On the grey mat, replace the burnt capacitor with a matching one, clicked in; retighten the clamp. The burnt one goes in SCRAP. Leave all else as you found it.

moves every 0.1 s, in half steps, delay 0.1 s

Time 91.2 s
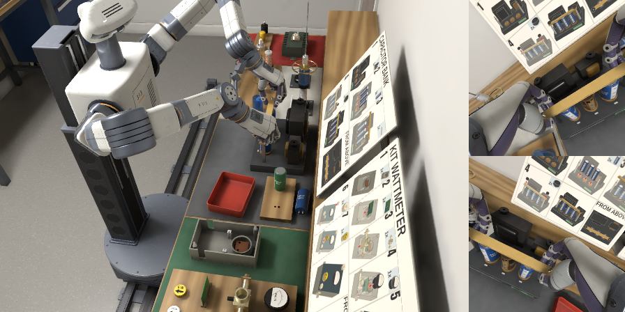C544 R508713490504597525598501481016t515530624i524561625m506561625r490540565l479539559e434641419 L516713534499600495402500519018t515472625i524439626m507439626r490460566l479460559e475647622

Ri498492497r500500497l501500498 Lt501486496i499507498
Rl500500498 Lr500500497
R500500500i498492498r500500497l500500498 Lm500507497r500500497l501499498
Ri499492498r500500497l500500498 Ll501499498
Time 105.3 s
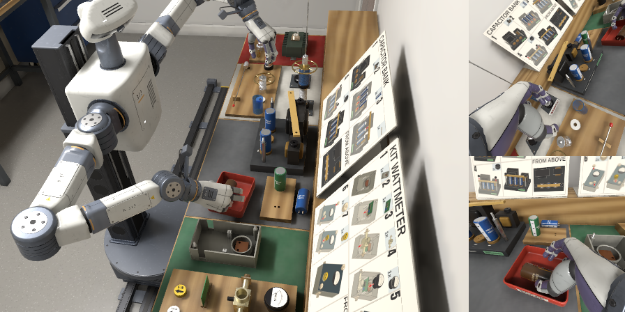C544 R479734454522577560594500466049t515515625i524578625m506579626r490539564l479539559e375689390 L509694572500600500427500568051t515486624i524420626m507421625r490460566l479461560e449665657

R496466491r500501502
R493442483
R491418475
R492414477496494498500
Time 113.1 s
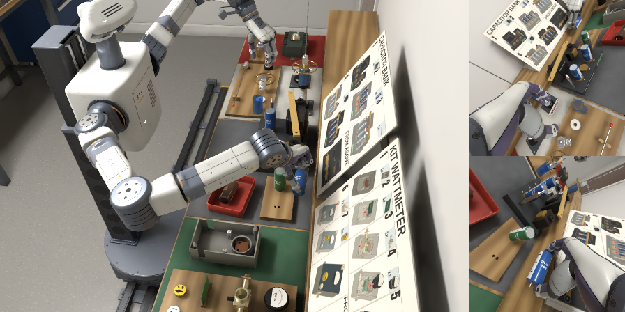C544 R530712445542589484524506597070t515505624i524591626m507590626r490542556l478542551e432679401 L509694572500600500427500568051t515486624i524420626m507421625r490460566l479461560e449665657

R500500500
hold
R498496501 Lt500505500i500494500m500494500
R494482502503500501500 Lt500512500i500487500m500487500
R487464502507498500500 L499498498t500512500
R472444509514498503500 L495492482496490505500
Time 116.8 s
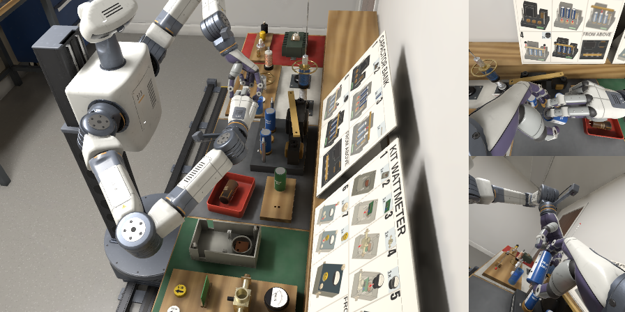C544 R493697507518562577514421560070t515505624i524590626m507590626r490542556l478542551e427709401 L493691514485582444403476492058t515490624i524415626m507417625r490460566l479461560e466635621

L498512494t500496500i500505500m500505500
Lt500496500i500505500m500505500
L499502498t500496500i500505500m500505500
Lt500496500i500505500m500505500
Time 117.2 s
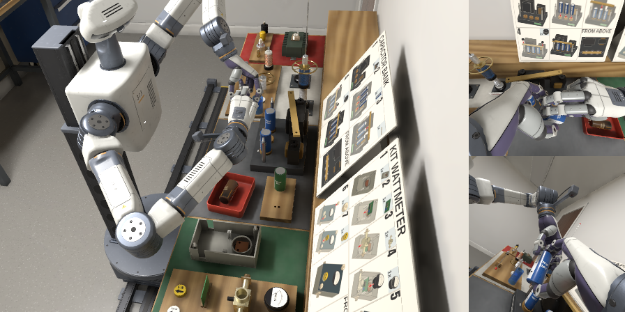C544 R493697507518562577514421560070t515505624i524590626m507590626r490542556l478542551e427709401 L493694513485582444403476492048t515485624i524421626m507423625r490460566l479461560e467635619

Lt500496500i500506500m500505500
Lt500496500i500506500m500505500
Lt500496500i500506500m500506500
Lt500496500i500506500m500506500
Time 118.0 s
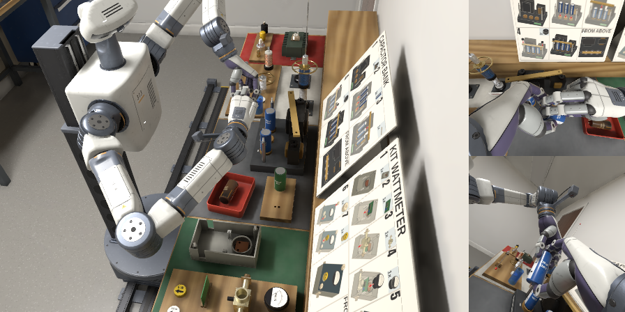C544 R493697507518562577514421560070t515505624i524590626m507590626r490542556l478542551e427709401 L493694513485582444403476492030t515478625i524433626m507431626r490460566l479461560e467635619

Lt501485496i498508497m499511496r500500497l501500497
Rt500508500i500496500m500497500 Lt501483496i499509497
Rt500499500i500499500m500499500 Lr500500497
Rt500498500i500502500m500502500e499508503 Li499508498r500500497l501500497
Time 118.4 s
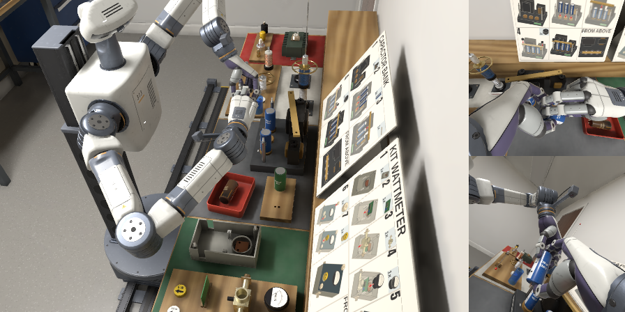C544 R493697507518562577514421560071t515505624i524591626m507590626r490542556l478542551e427709401 L493694513485582444403476492028t515476624i524434625m506433625r490460564l479461557e467635619

Rt500496500i500504500m500504500
Rt500491500i500509500m500508500r500499502l500499501 Lr500500497
Ri500507500r500497503l501498505 Lm500509498r500500497l500500498
Rt500495500i499502500m500504500r500499506l500499503
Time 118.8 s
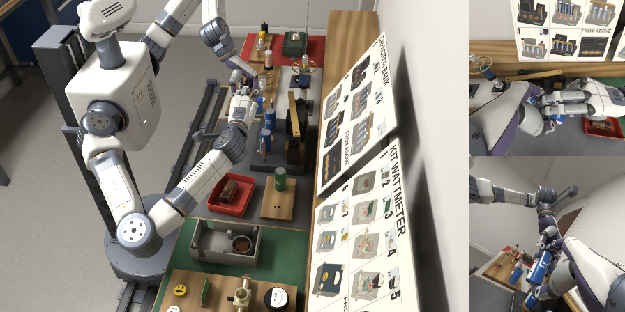C544 R493697507518562577514421560081t515500624i524596626m507595626r490542556l478542551e427710401 L493694513485582444403476492028t515477624i524434625m506433625r490460561l480461554e467635619

Rr500499504l501498505
Rt500501500r500500503l500500503 Lr500499498l500499499
Rr500500502l500500503e501506502
R499498498r500500502l500500502
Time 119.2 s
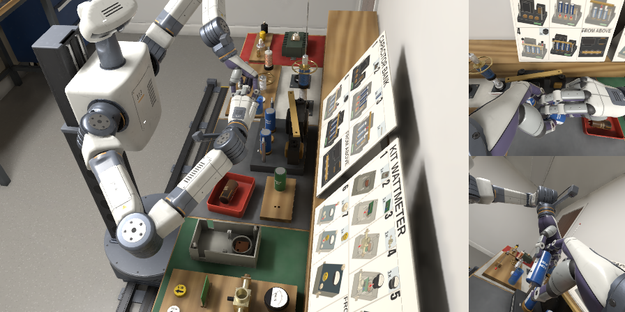C544 R493697507518562577514421560088t515495624i523598626m507599626r490540562l478540556e427710401 L493694513485582444403476492028t515477624i524434625m506433626r490460558l479461553e467635619

R499496496r500500502 Lt502482496i499509498r499499499l500499499
R497490488r500500502 Lm500509496
R493482476r500500502l501500501 Lt502482495m500510496r500498499l500499499
R490468459498502501500r500500502 Li498509497l500499499
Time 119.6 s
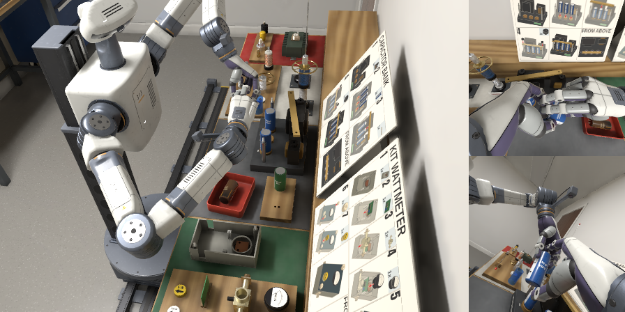C544 R493696506518562577514421560088t515495624i523598626m507599626r490540564l478540558e427710401 L493694513485582444403476492027t515476624i524435626m506433626r490459557l478459552e467635619

R485456438495506503500 Lr500498499
R485458426488516510500l500499501
R487476425477530520500
R489494433468540528500 L503498501506502498500
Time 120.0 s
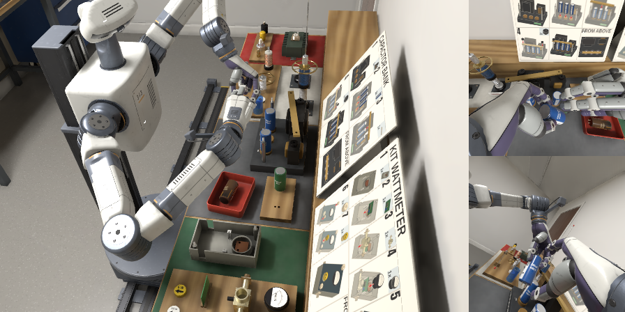C544 R490689494520565573520424562088t515495624i523598626m507599626r490540566l479540559e419704396 L493694513485582444403476492027t515477624i524435625m506434626r490457556l478458551e467635619

R493502435462546532500 L510494501516506495500
R494506437460548534500 L522490497530510487500e496470457
R496508436463550534500 L532490494544516480500e495460434
R495510434463550534500 L541494492557520474500
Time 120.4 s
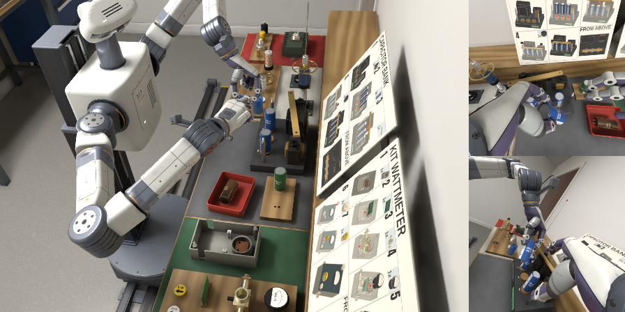C544 R489690480522585548552448567088t515495624i523598626m507599626r490540566l479539560e408689391 L495694513486587453402481493027t515477624i523435625m506434626r490457556l478458551e467633615

R498510435462550532500 L547504491566524473500t502479494i499510497
R498508439462548532500 L549524491556520480500t502477494i499511497m499511496
R501508444463546531500 L547550491533512488500
R501508454470538527500 L542566494513504494500e524516460
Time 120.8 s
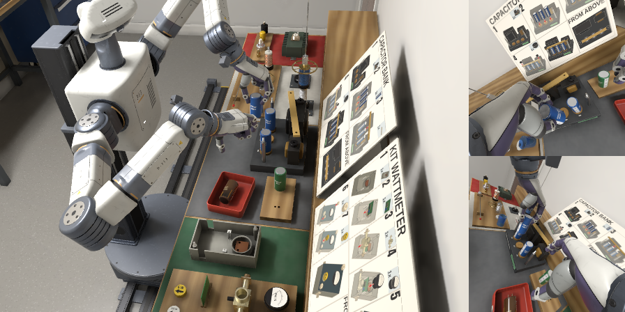C544 R488692466513598518582480553088t515495624i523598626m507599626r490540566l479539560e407681391 L504695513498600494400498504027t515477624i524435625m506434626r490457556l478458551e468627598

R501506468477528520500 L534570497e525522472
R498504482486516512500 L522562497e521520481
R497502492 L511552495
R499500498497502502500 L503540498
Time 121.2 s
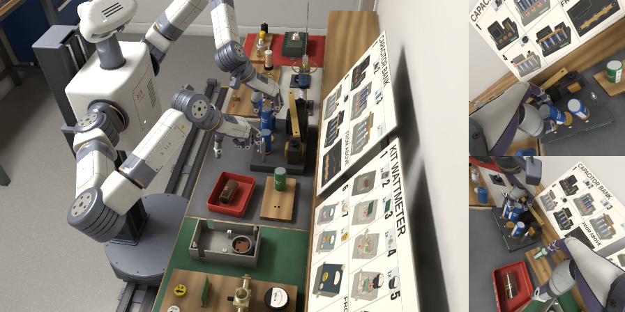C544 R487694458500600501593499536088t515495624i523598626m507599626r490540566l479539560e412677393 L511708512500600500400500506027t515476624i524435625m506434626r490457556l478458551e473631591

R500500500 L500532500
L500522500
L500510500
hold
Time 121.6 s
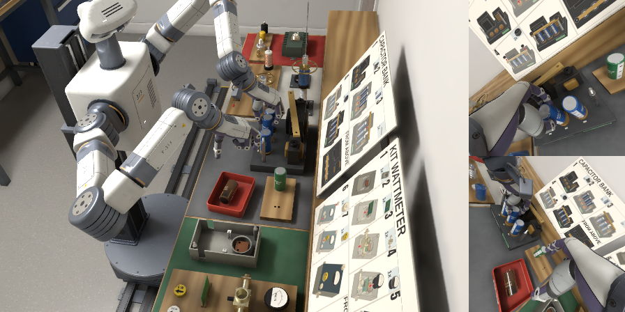C544 R487694458499600499594501535088t515495624i523598626m507599626r490540566l479539560e413677393 L512715512500600499400500506027t515476624i524435625m506434626r490457556l478458551e475633589

hold
hold
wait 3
L500502500502500499500
L501504502503502498500
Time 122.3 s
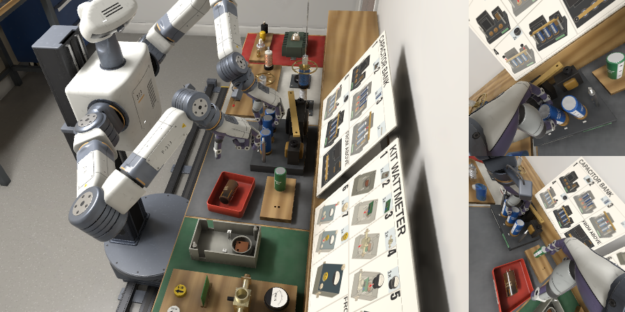C544 R487694458499600499593501535088t515495624i523598626m507599626r490540566l479539560e413677393 L512715512500600499400500506027t515476624i524435625m506434626r490457556l478458551e475633589

L501504502
hold
L500502500
hold
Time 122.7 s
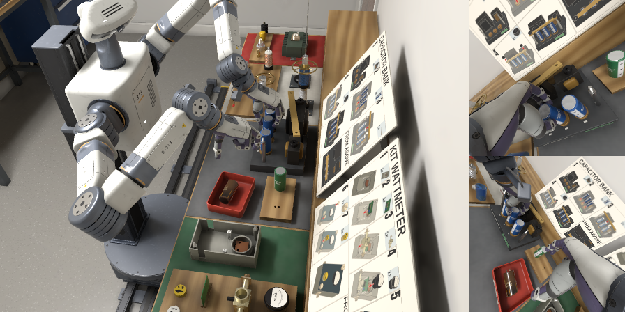C544 R487694458499600499593501535088t515495624i523598626m507599626r490540566l479539560e413677393 L512716512501600501400501506027t515476624i524435625m506434626r490457556l478458551e476633589

L500502500
L500502500
L500504500
L500504500
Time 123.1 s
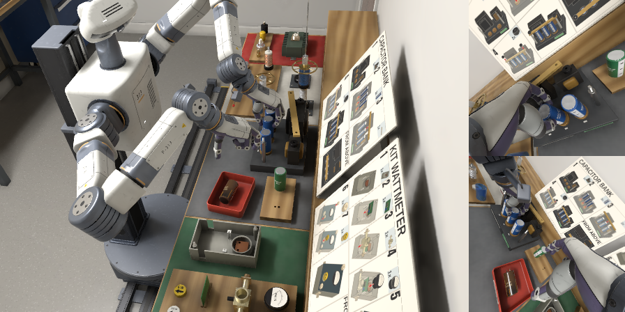C544 R487694458499600499593501535088t515495624i523598626m507599626r490540566l479539560e413677393 L512717512501600501400501506027t515476624i524435625m506434626r490457556l478458551e476634589

L500504500
hold
L500504500
hold
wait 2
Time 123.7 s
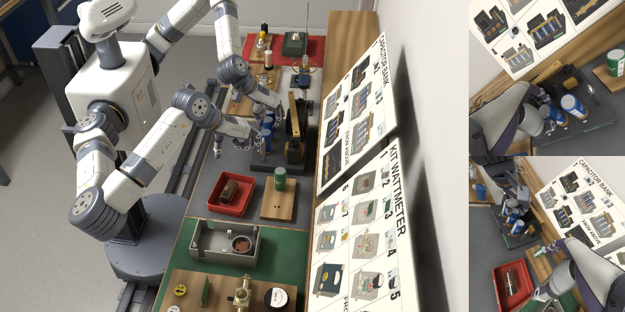C544 R487694458499600499593501535088t515495624i523598626m507599626r490540566l479539560e413677393 L512717512501600501400501506027t515476624i524435625m506434626r490457556l478458551e476634588

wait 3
L500506500t501475493i497513496m501512496
L500510500t501475492
L500512500
L498514501
L498518501
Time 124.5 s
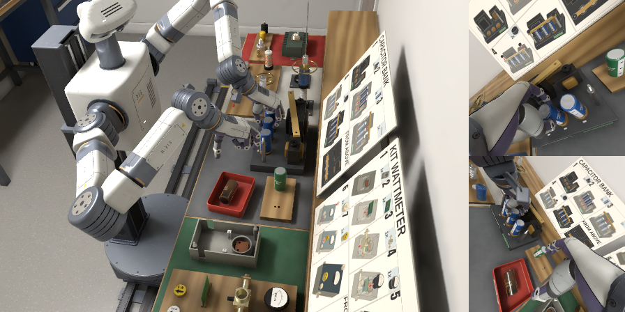C544 R487694458500600499593501535088t515495624i523598626m507599626r490540566l479539560e413677393 L512718512502600501400501506027t515476624i523435625m507434626r490457556l478458551e476634588

L501522502
L501522502
L498524501
L500518500e502502492
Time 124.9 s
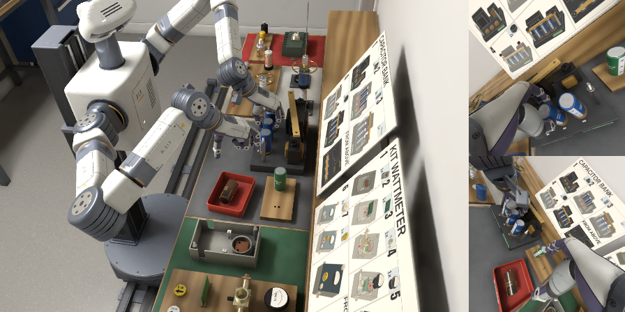C544 R487694458500600499593501535088t515495624i523598626m507599626r490540566l479539560e413677393 L512719512502600500400502506027t515476624i523435625m507434626r490457556l478458551e477635588

hold
L500518500
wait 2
L500510500
L500504500
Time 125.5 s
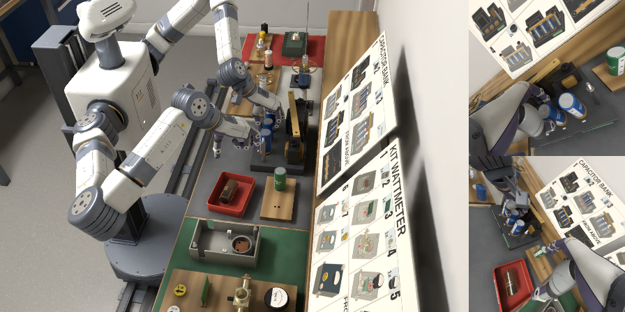C544 R487694458500600499593501535088t515495624i523598626m507599626r490540566l479539560e413677393 L512719512502600500400502506027t514476624i523435625m507434625r490457556l478458551e477634587

L500500500
L500498500
L500496500
hold
L500496500
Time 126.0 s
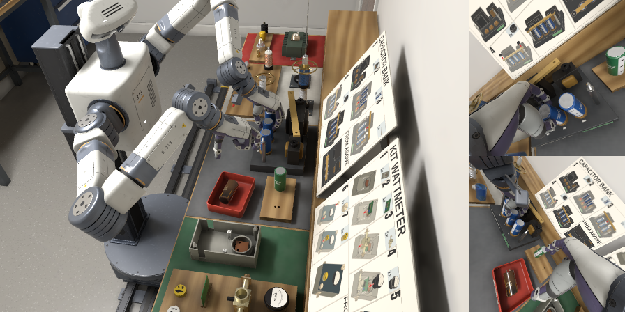C544 R487694458499600499594501535088t515495624i523598626m507599626r490540566l479539560e413677393 L512719512501600501400501506027t515476624i523435625m507434626r490457556l478458551e476634588

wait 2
Rt500512500i500489500m499489500 L500498500t501487497i499507498m499506498
L500500500t500499500i500501500m500501500
Rt500511500i500490500m500489500 Lt500502500i500498500m500498500
Rt500511500i500490500m500488500 Lt500504500i500496500m501496500
Rt500501500i500501500m500500499 L498498501t500509500i500488500m500488500r500501502l500501501
